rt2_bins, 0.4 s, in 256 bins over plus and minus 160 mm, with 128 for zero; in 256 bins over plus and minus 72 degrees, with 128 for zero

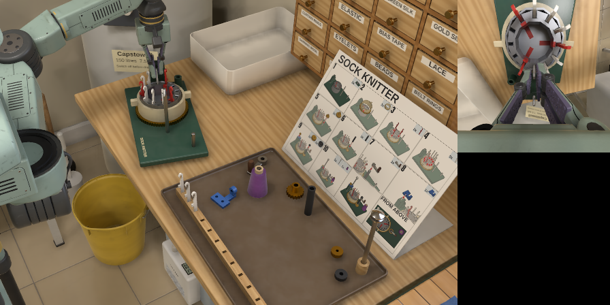R 637 416 131, 1 0 -100, -97 23 -1, 8. Base. Camera 195 -811 1016, 35 64 -68, 88 -47 2

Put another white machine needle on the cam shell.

0 128 128 128 128 128 128 216 128 128 128
